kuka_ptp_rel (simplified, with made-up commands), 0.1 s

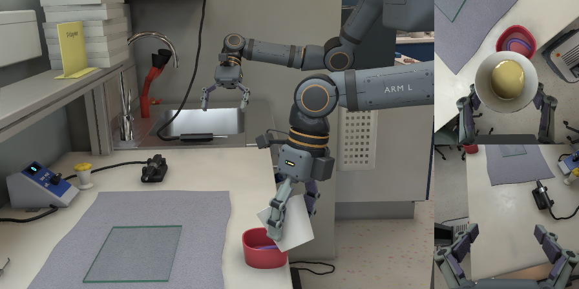R joints 20 19 81 60 -91 105, 553 -185 151, 15 66 -73, 97 -23 0, 106. L joints -16 56 105 48 -73 153, 412 426 87, 19 4 -98, -65 -75 -16, 76. Torso joints 872. Camera 478 1136 462, 7 -95 -30, -100 -6 -5

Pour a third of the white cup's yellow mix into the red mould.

L: PTP_REL {A1 1.09, A2 -1.84, A3 -0.24, A4 -2.15, A5 -2.06, A6 -0.67}
L: GRIP(68.7)
